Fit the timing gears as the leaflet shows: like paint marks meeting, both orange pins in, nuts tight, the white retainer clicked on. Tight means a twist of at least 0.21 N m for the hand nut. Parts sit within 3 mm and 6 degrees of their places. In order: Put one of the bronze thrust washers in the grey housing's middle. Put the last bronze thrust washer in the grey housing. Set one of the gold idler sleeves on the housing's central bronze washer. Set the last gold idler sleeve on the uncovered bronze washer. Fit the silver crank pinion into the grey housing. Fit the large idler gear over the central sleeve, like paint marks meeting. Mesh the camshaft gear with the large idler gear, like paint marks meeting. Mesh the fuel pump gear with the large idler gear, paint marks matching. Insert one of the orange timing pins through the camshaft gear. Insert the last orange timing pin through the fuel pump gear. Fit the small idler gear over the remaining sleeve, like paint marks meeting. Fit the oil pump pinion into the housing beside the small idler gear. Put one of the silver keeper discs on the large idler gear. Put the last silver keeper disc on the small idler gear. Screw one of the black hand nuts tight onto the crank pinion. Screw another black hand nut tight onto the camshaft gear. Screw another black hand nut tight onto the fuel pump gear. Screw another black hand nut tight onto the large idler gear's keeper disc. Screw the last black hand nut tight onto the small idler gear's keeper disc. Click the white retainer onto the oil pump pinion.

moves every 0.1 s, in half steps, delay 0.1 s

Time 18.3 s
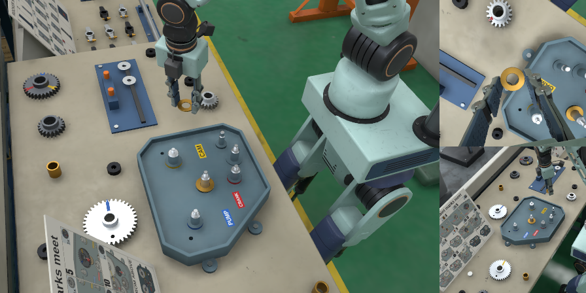C549 R495674433504599511591501458041e550544404

R580500436499518498500
R580500436499518498500
R580500436499518498500
R575500440499516498500e552484507
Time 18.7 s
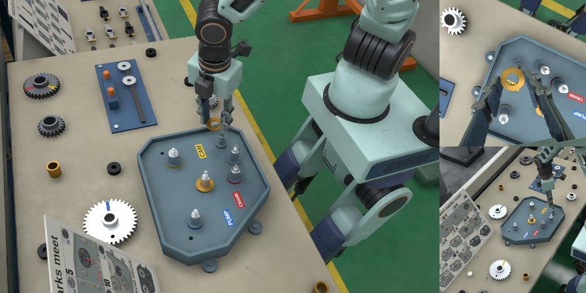C549 R513674418506599510584500446041e564538404

R554510455499510498500
R533520474499506498500
R513516491499504498500
hold
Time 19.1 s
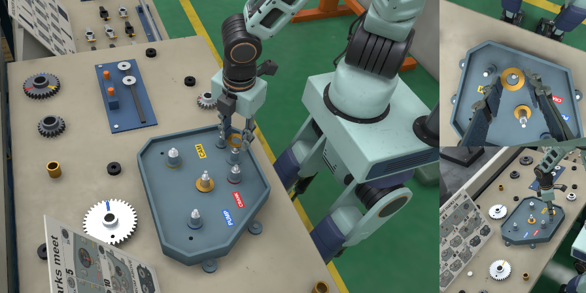C549 R523677410507599509580500440041e571536404

R500500500
hold
R500502500
R500512500
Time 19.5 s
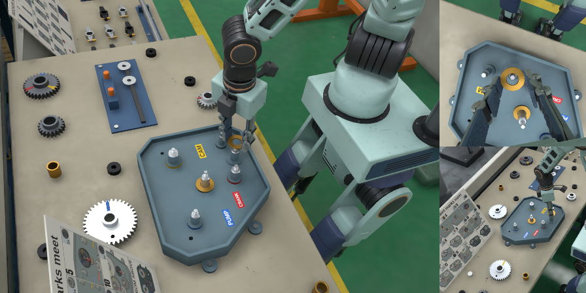C549 R523677410507599509580500440041e571537403

R497524500
R497528500
R500526500
R502524499
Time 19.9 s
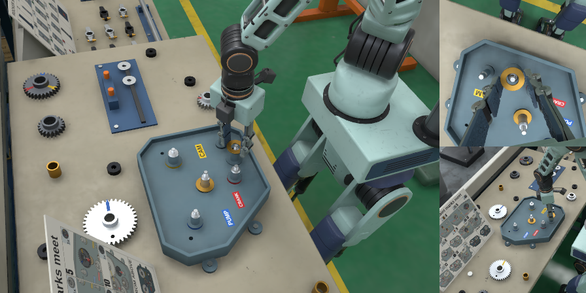C549 R523682409507599509580500440041e567539399

R500524500
R500524500
R500526500
R500524500
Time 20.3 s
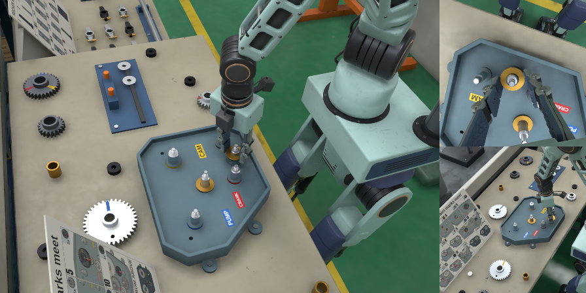C549 R523687409507599509580500440041e562541396

R500522500
hold
R500504500
hold
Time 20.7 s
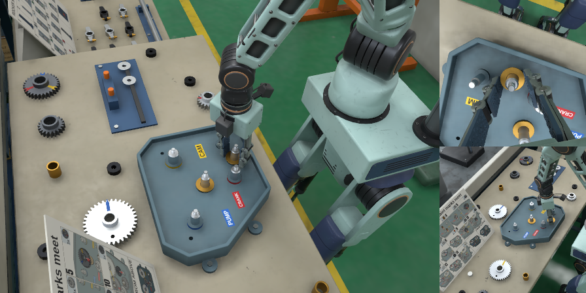C549 R523691409507599509580500440041e558543394

hold
R500500500500500500515
R500500500500500500511
hold
hold
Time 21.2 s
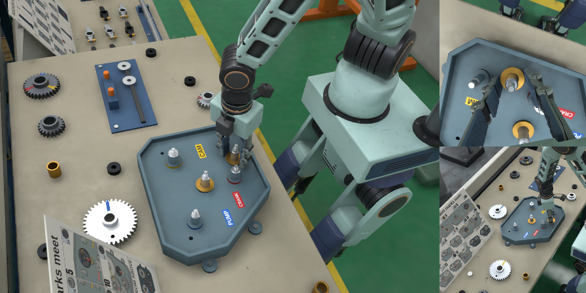C549 R523691410507599509580500440048e558543395

hold
hold
R499476498
R496450498500500500490
R490426500
